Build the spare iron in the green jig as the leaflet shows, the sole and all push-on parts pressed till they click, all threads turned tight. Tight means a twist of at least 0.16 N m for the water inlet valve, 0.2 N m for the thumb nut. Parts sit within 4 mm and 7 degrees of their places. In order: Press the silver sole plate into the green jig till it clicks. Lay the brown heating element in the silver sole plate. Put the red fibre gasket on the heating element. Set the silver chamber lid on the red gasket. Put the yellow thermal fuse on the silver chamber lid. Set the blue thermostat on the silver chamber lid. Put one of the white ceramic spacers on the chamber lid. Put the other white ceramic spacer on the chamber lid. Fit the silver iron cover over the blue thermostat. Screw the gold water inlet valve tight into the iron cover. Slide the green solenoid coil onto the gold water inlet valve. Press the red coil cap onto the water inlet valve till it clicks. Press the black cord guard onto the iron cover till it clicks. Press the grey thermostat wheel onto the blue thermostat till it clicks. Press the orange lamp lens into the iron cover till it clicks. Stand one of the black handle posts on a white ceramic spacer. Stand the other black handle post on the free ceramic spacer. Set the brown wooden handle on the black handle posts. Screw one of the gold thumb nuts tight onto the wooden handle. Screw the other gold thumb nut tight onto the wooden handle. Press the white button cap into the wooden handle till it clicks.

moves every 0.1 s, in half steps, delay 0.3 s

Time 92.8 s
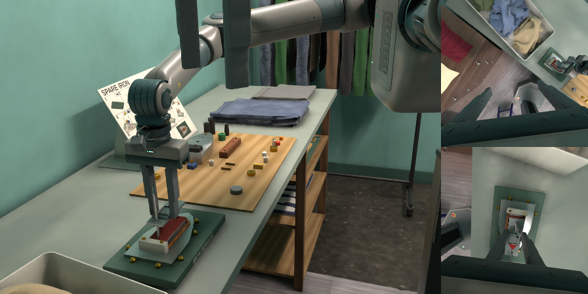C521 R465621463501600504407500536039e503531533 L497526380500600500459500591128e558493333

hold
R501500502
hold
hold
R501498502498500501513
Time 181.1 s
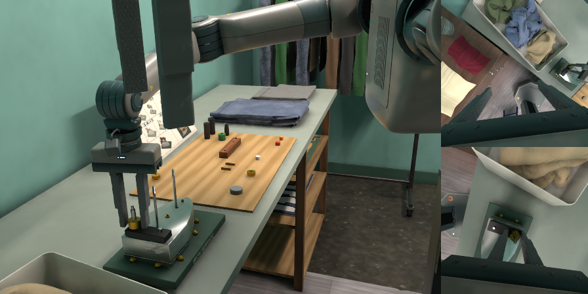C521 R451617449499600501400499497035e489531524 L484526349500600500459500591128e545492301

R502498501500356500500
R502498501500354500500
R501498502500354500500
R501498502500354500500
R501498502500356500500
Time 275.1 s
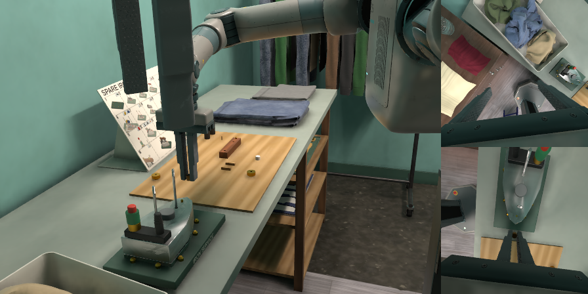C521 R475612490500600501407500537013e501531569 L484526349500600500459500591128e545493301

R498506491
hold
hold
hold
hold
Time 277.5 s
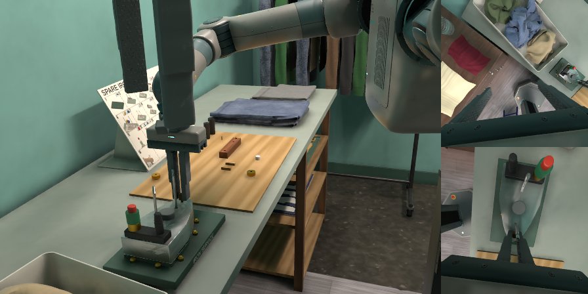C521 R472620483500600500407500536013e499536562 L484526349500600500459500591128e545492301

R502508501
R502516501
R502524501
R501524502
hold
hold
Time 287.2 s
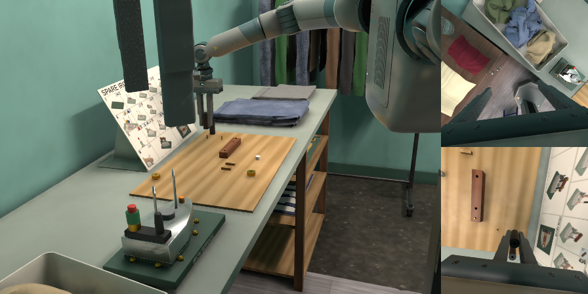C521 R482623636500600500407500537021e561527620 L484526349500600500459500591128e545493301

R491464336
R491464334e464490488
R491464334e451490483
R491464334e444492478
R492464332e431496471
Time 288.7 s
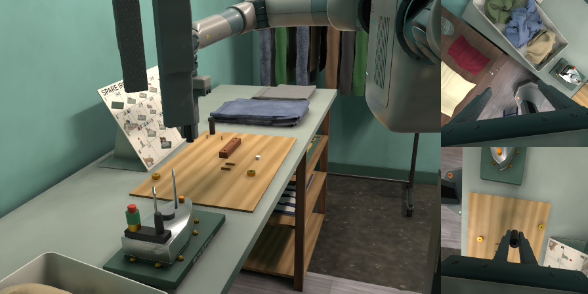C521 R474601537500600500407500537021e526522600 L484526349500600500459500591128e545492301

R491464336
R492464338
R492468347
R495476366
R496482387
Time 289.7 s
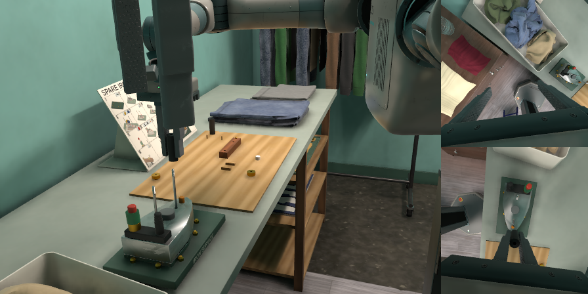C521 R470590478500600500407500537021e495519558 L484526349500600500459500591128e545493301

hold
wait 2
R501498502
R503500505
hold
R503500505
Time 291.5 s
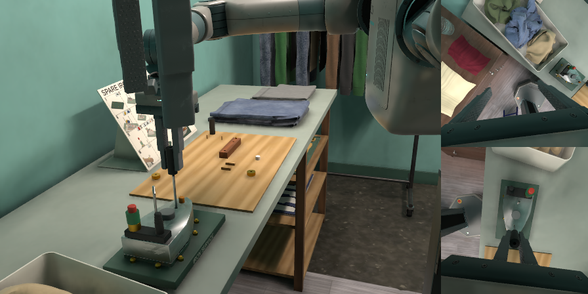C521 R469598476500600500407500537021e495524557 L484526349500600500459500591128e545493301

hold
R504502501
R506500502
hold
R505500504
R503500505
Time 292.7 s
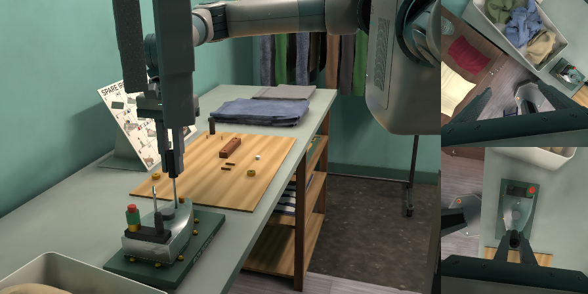C521 R469599476500600500407500537021e495524557 L484526349500600500459500591128e545493301

R502498499
R504500499
R504502501
hold
hold
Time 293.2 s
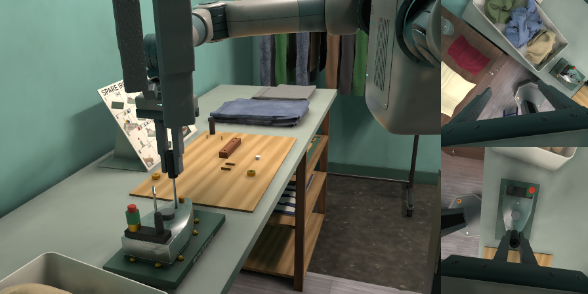C521 R469599476500600500407500537021e495524557 L484526349500600500459500591128e545493301

hold
hold
R501514502
R501532502
R501558502e502532494
R502574501e502538492
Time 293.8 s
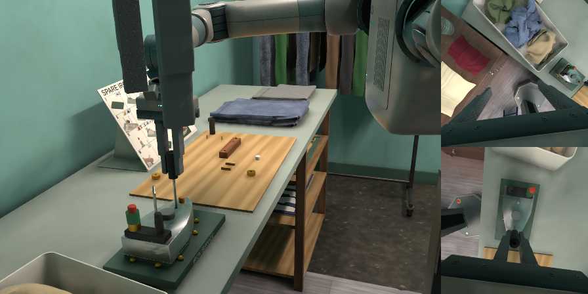C521 R469599476500600500407500537021e495525557 L484526349500600500459500591128e545493301

R504578501
R504570501
R501552502
R501536502
R502520501
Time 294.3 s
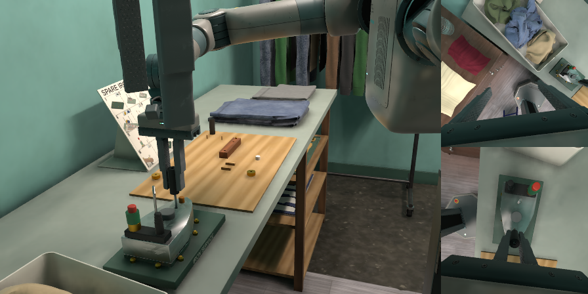C521 R469612476500600500407500537021e496532556 L484526349500600500459500591128e545492301

hold
hold
hold
R501498502500500500513
hold
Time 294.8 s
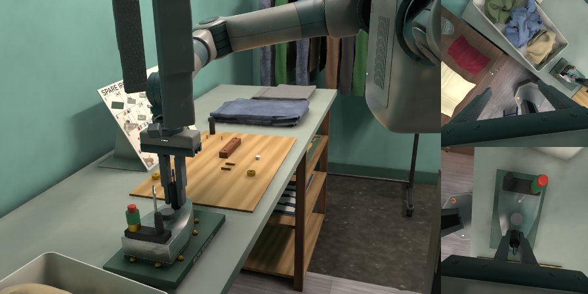C521 R469619476500600500407500537021e496535555 L484526349500600500459500591128e545492301

hold
hold
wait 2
R504480501
R504458501
R502424501
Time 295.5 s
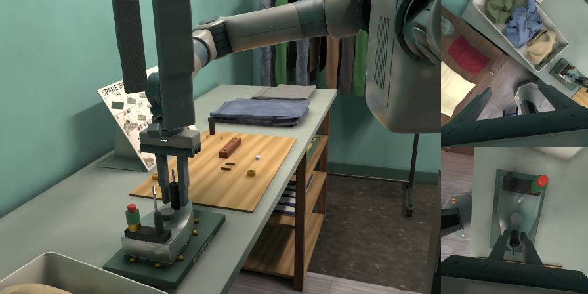C521 R469619476500600500407500537034e496535555 L484526349500600500459500591128e545492301

R503400503500500500504
R503388503
R504388507
R505410518
R505438535
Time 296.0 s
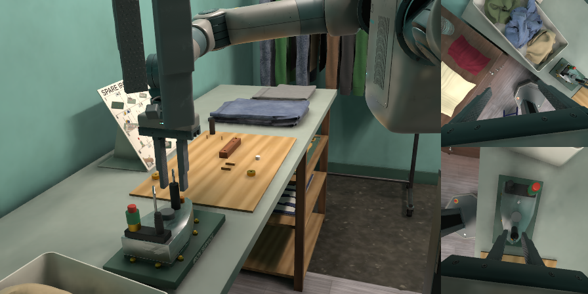C521 R469604476500600500407500537038e495527557 L484526349500600500459500591128e545492301

R507470564
R510492594
R513510626
R517520650e568504616
R518522664
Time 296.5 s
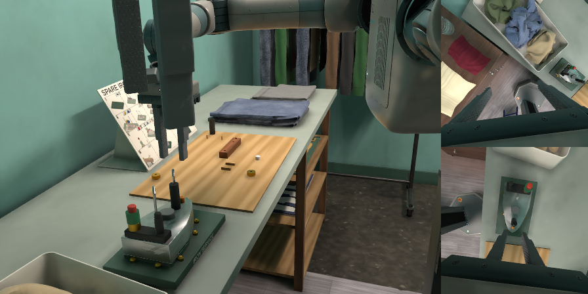C521 R470592482500600500407500537038e497520562 L484526349500600500459500591128e545492301

R518522669
R520524671
R520524671
R519524673
R519524673e608502590
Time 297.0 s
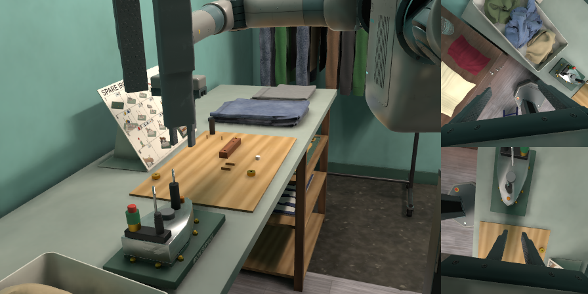C521 R473597517500600500407500537038e516521591 L484526349500600500459500591128e546492301

R517524673e605496578
R518524671
R518522671
R520524671
R518522671
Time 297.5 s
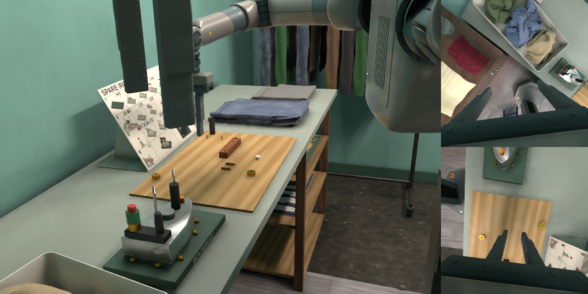C521 R477602553500600500407500537038e539521610 L484526349500600500459500591128e546493301

R518524671
R518524671e567500527
R520524671e556496522
R520522671
R518522671
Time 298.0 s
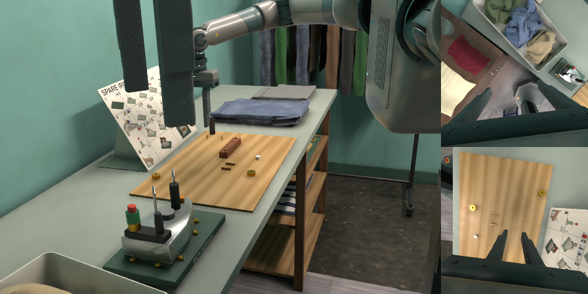C521 R481607588500600499407501537038e558523619 L484526349500600500459500591128e545493301

R518522671
R518522671
R517522666
R519522660
R516518641
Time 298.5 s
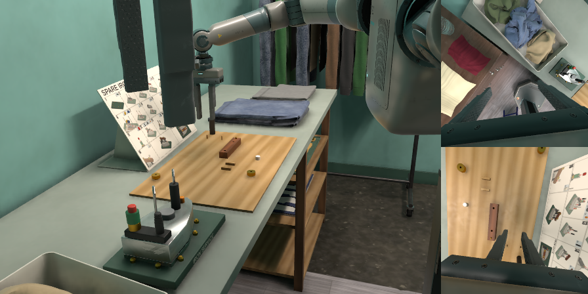C521 R484612620500600499407501537038e566523621 L484526349500600500459500591128e545493301

R514516618
R508510583e468510489
R506506553e474504491
R503502528
hold
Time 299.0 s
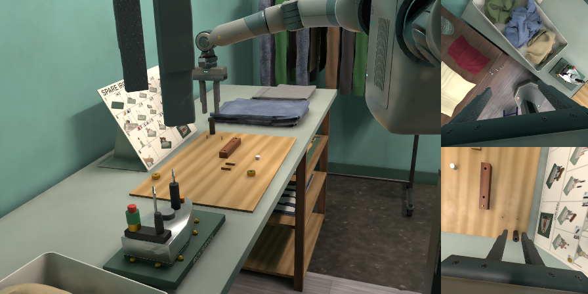C521 R487617652500600499407501537038e563526620 L484526349500600500459500591128e545493301

hold
hold
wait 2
R501496496
hold
R501496496
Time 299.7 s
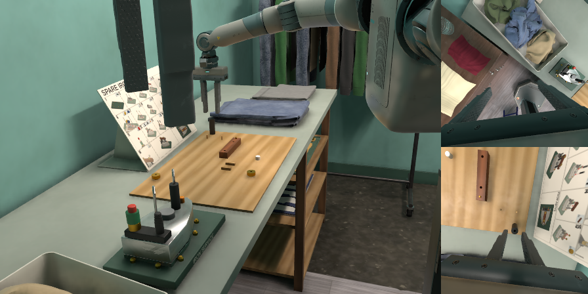C521 R488617656500600500407500537038e561526620 L484526349500600500459500591128e545492301

hold
hold
R501512496
R501530496
R501556496
R501572498
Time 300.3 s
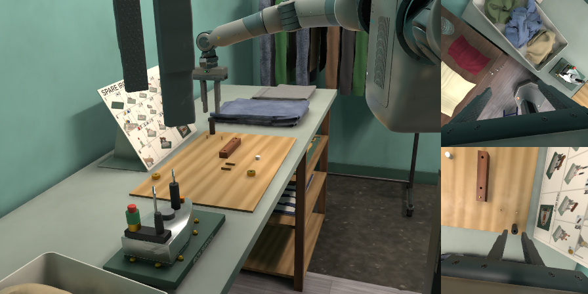C521 R487617655500600500407500537038e561526620 L484526349500600500459500591128e545492301

R500574500
R501568498
R502550501
R502534499
R502518499
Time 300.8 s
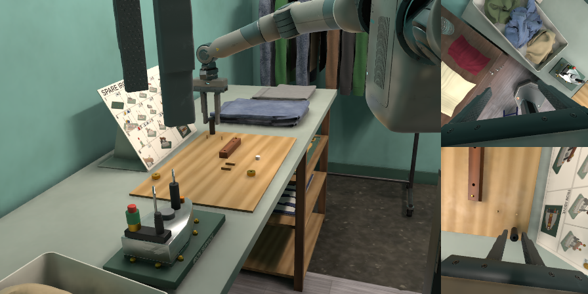C521 R487631655500600500407500537038e557533617 L484526349500600500459500591128e545492301

hold
hold
R502498499500500500474
hold
hold
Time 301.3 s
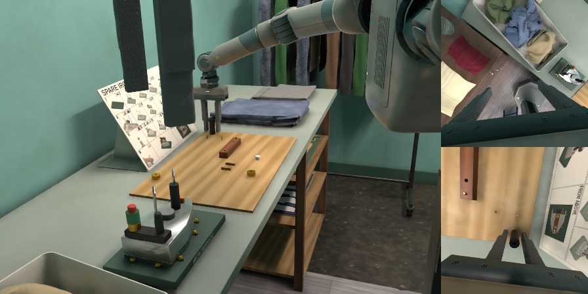C521 R487636655500600500407500537038e556535616 L484526349500600500459500591128e545492301

hold
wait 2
R501482498
R501466498
R501442496
R501430488
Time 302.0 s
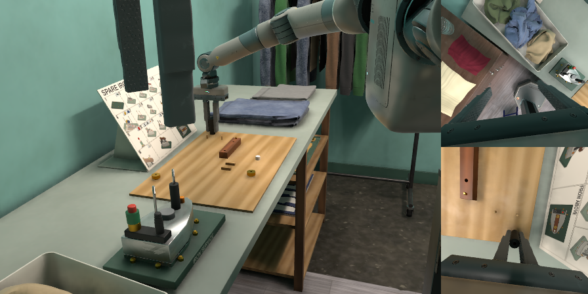C521 R487635655500600500407500537021e556535617 L484526349500600500459500591128e545492301

R499432466
R495444441
R491456404
R487464374
R483466350e513478506
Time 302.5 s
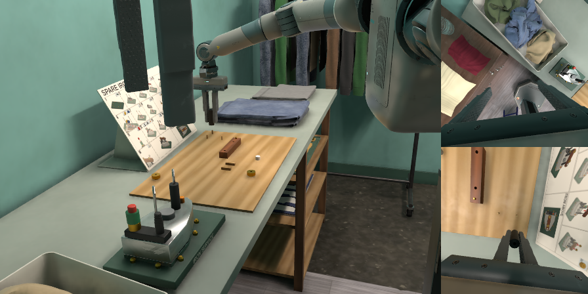C521 R487624651500600500407500537021e561529619 L484526349500600500459500591128e545492301

R482466338e498480501
R482466331
R483466327
R483466327
R483466327
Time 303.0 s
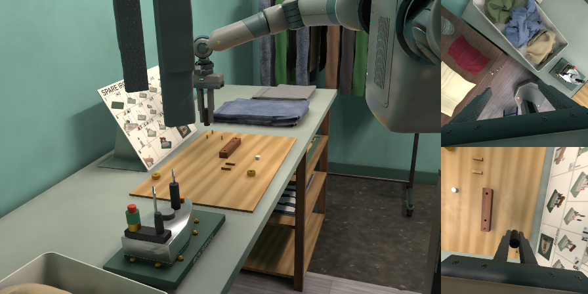C521 R483617625500600501407500537021e565525621 L484526349500600500459500591128e545493301

R481466327e436494476
R480464329
R480464329
R482466329
R482466329
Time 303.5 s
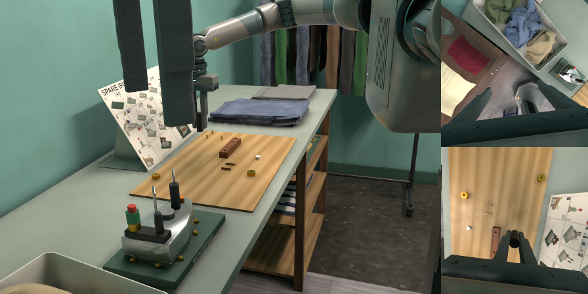C521 R478610586500600501407500537021e555523618 L484526349500600500459500591128e545492301

R482466329e398492441
R482466329
R482466329
R482464329
R484466332
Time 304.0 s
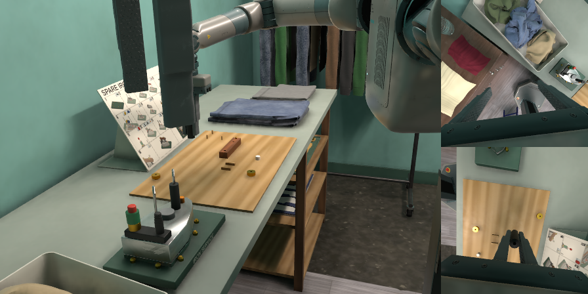C521 R474603550500600500407500537021e535522607 L484526349500600500459500591128e545493301

R484466332
R482466331e397490383
R482466329e400484371
R482466329
R484470330
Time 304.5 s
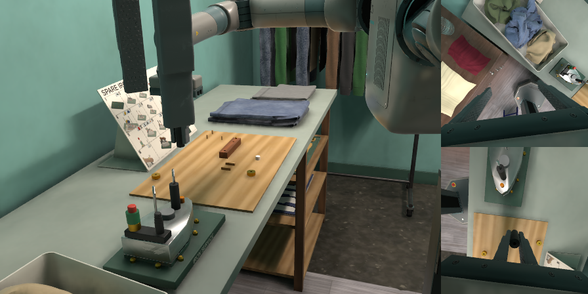C521 R469596515500600500407500537021e513521587 L484526349500600500459500591128e545493301

R484472332
R483480334
R483486340
R484494359
R488496383
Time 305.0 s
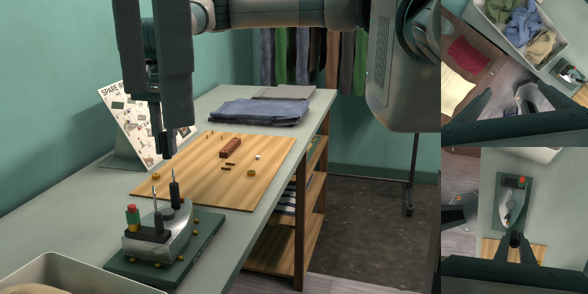C521 R464591479501600501407500537021e495518558 L484526349500600500459500591128e546492301

R492498415
R496498445
R499498473
hold
hold
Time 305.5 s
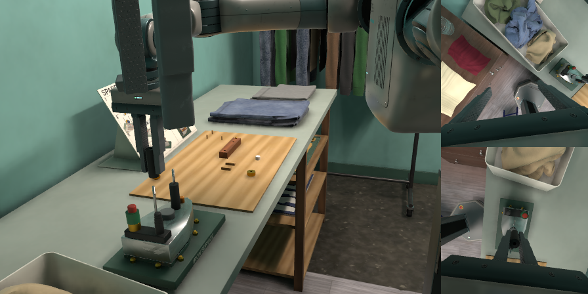C521 R462590457500600500407500537021e489518538 L484526349500600500459500591128e545492301

hold
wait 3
R503498505
hold
hold
R503498503
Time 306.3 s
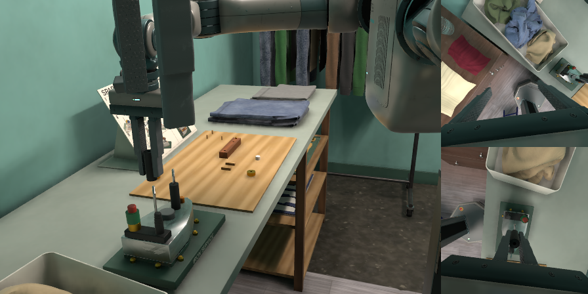C521 R461590454500600500407500537021e489519535 L484526349500600500459500591128e546492301

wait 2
R501514502
R501528502
R501540502
R501540502
R501534502
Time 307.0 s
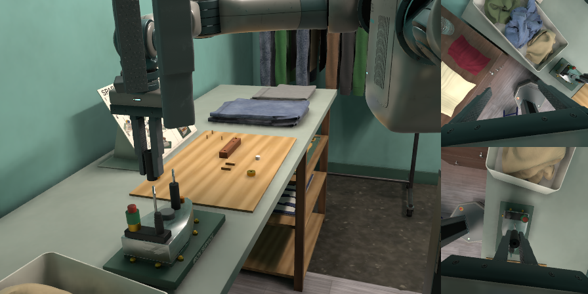C521 R461591455500600500407500537021e489520535 L484526349500600500459500591128e545492301

R504528501
R504516501
hold
hold
hold
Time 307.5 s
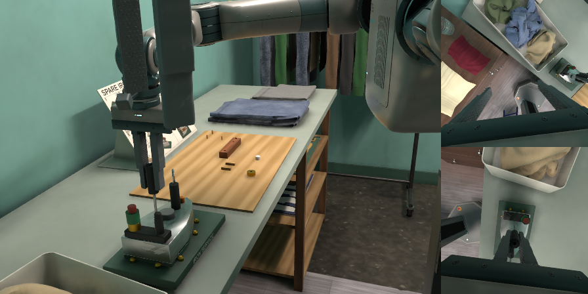C521 R461599455500600500407500537021e489524535 L484526349500600500459500591128e545492301

R502514501
R502532501
R502558501
R502572501
R502576501
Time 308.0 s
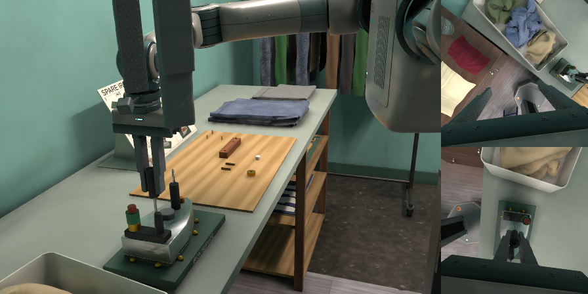C521 R461601455500600500407500537021e489525535 L484526349500600500459500591128e545492301

R502570501
R502554501
R502538501
R502520501
hold
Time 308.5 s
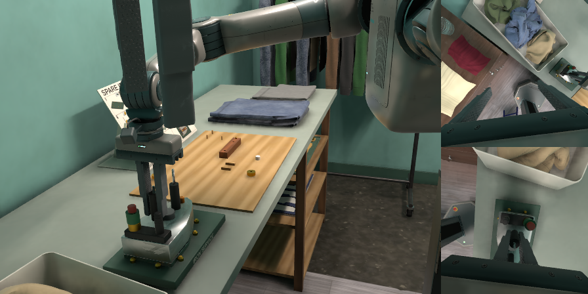C521 R461616455500600500407500537021e490534534 L484526349500600500459500591128e545492301

hold
hold
R502498501500500500513
hold
hold
hold
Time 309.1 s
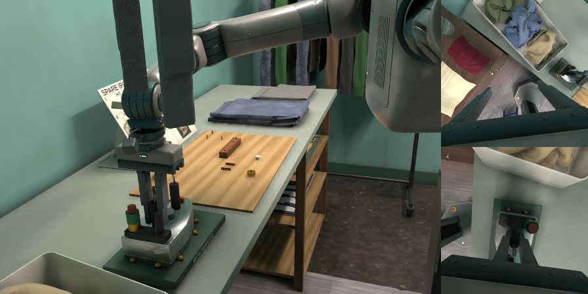C521 R461619455500600500407500537021e491536534 L484526349500600500459500591128e546492301

hold
hold
hold
R501480502
R501460502
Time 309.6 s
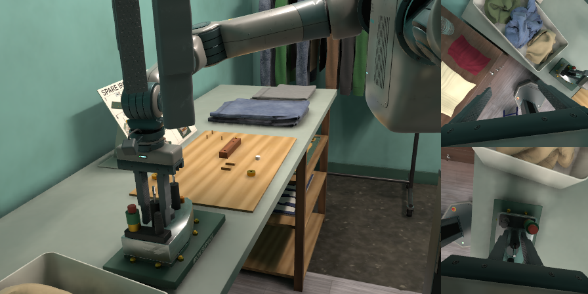C521 R461619455500600500407500537034e491536533 L484526349500600500459500591128e546492301

R501428502e492452500
R503404503500500500512
R504388501
R505386505
R506404516
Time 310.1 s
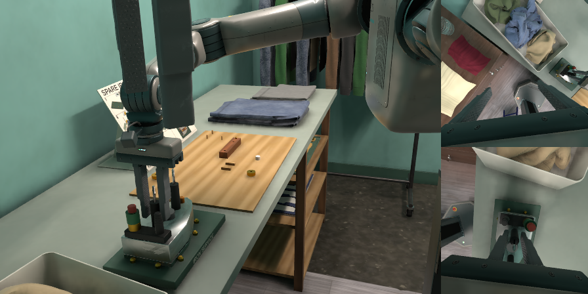C521 R461612455500600500407500537034e490530535 L484526349500600500459500591128e545492301

R510430532
R517462559
R524484585
R533498617
R539506637
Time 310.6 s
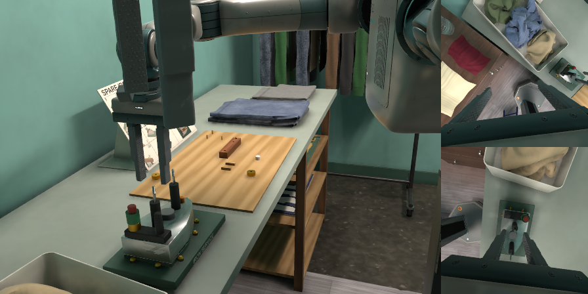C521 R462592458500600500407500537046e490519540 L484526349500600500459500591128e545492301

R545512653
R546516660
R545524662
R546532660
R546540658501498498500e590514626
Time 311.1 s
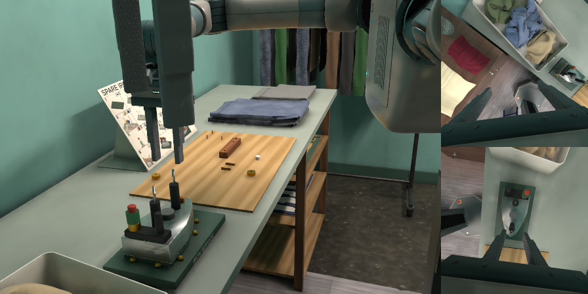C521 R468592480500600499407500537046e496519560 L484526349500600500459500591128e545492301

R546542658e598514620
R546542658e604508613
R546542660
R544542659502500501500
R544540657
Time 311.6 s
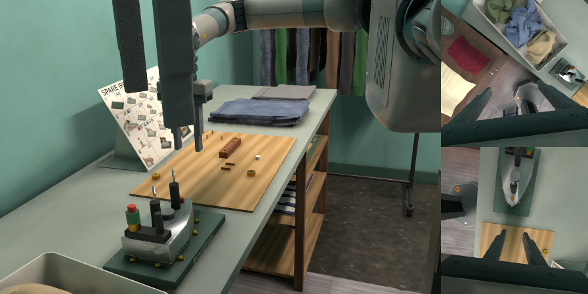C521 R478600516500600499407500536046e519523594 L484526349500600500459500591128e546493301

R546542658
R546542660e622502570
R546542660
R544540659
R544542657
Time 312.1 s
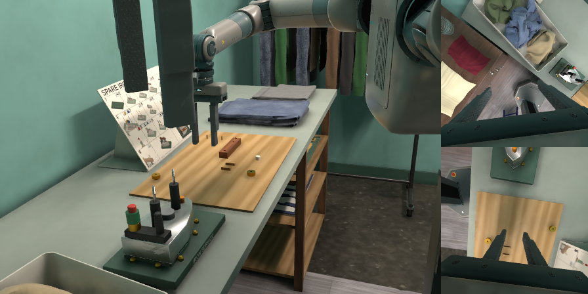C521 R487609548500600500407500536046e545525613 L484526349500600500459500591128e545493301

R544542657
R543540653
R541538646
R538532628
R531526606
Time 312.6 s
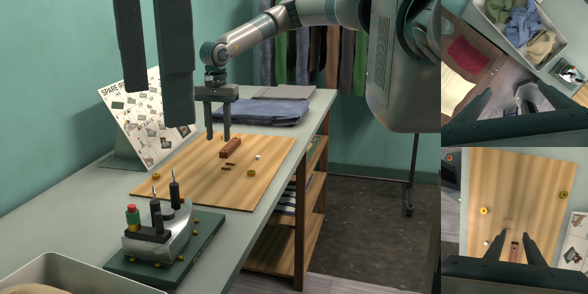C521 R496618581500600500407500536046e569525622 L484526349500600500459500591128e545493301

R523520577
R515512550
R509506527
hold
R501498502500498500500
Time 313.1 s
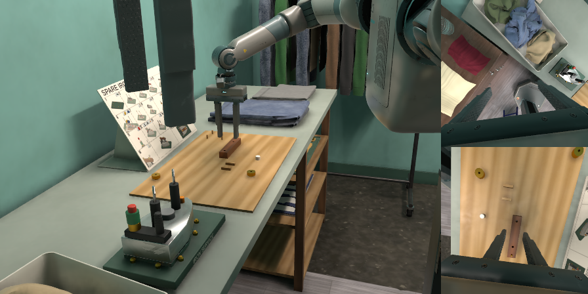C521 R503625604500600500407500536046e579524624 L484526349500600500459500591128e545492301

hold
hold
hold
R502516499e486496498
R501532498e480502497
